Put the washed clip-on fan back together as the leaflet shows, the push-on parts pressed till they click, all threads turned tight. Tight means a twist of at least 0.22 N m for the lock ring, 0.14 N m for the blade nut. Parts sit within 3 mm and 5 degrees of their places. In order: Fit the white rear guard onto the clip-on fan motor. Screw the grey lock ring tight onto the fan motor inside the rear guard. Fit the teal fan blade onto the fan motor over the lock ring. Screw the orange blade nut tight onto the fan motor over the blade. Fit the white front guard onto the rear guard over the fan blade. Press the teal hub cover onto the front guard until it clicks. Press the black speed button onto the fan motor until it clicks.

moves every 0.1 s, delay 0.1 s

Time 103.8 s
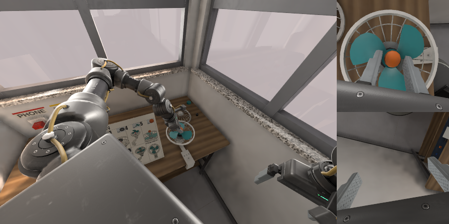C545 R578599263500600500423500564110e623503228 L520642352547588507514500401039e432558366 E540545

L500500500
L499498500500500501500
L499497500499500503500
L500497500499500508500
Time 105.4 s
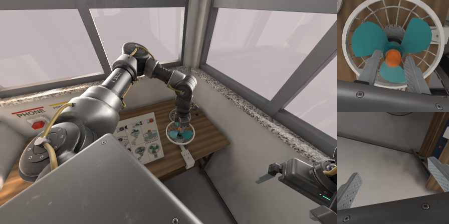C545 R578598263500600500423500564110e623503227 L519641352500600500524500403039e467545367 E540545

L500500500500453500500
L500501500500449500500
L500500499500448500500e498505501
L500500500501448500500
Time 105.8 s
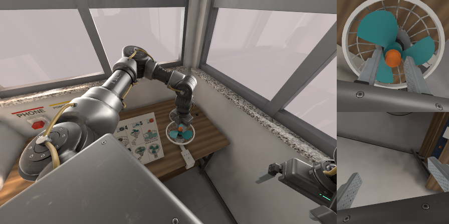C545 R578598263500600500423500564110e623503227 L519641352500600500578500437039e466547367 E540545

L500500500501448500500e501496500
L500501500500448500500e503493499
L500499500500448500500
L500500499500447500500
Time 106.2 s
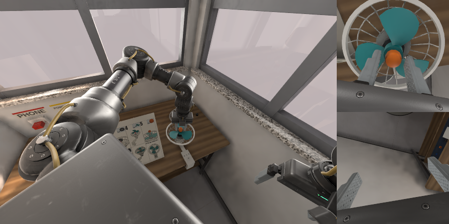C545 R578599263500600500423500564110e623504228 L519642352500600500600500506039e467548367 E540545

L500500500500448500500
L500500500500448500500e500500500
L500500500500449500500e502493499
L500500499500457500500
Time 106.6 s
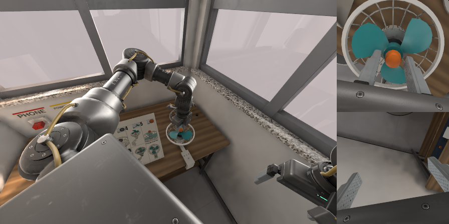C545 R578599262500600500423500564110e623504228 L519642352500600500570500571039e466549367 E540545

L500499500500467500500
L500499500500481500500
hold
hold
